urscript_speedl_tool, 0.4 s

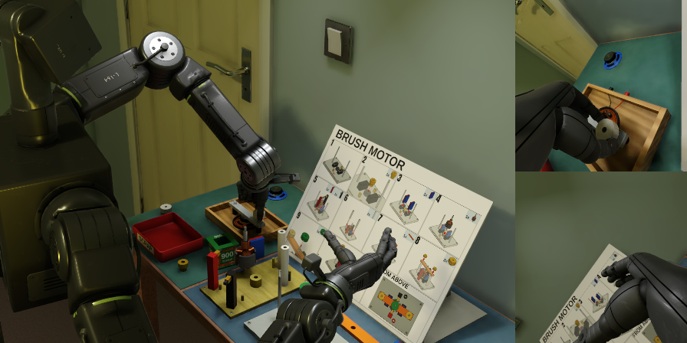R 167 634 1019, -2 -16 99, 100 -1 2, 81, tips 13 -10 103, 18 89 104, 3 90 105, -11 90 102, -24 88 86. L 4 822 1416, 0 100 1, 12 1 -99, 11, tips 14 -23 104, 12 -55 105, 6 -38 52, -9 -35 47, -18 -35 43. Base. Camera 884, 0 45 89, 100 0 0

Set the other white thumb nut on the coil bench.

speedl(in_tool([0.000, 0.000, 0.000, 0.00, 0.00, 0.00]), a=5) # right
rq_move(0) # right
set_thumb([0.000, 0.000, 0.000]) # right
set_index([0.000, 0.000, 0.000]) # right
set_middle([0.000, 0.000, 0.000]) # right
set_ring([0.000, 0.000, 0.000]) # right
set_little([0.000, 0.000, 0.000]) # right
speedl(in_tool([-0.013, -0.014, -0.039, 0.00, 0.00, 0.04]), a=5) # left
rq_move(255) # left
set_thumb([0.000, 0.000, 0.000]) # left
set_index([0.000, 0.000, 0.000]) # left
set_middle([0.000, 0.000, 0.000]) # left
set_ring([0.000, 0.000, 0.000]) # left
set_little([0.000, 0.000, 0.000]) # left
set_base([0.000, 0.000, 0.000])
